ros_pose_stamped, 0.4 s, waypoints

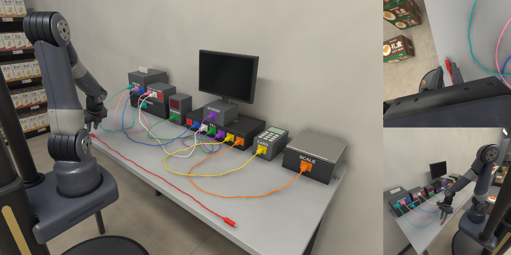R 251 259 51, -1 47 -88, 100 2 0, 23. Base. Camera -183 -790 551, 66 61 -44, 67 -74 0
pose: {position: {x: 0.2514, y: 0.2591, z: 0.0506}, orientation: {x: -0.680, y: -0.692, z: -0.170, w: 0.174}}
gripper: {position: 0.0228}
base: {forward: 0.0000, left: 0.0000, turn_left: 0.000}

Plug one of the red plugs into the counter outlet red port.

pose: {position: {x: 0.2524, y: 0.2686, z: 0.0151}, orientation: {x: -0.684, y: -0.689, z: -0.167, w: 0.171}}
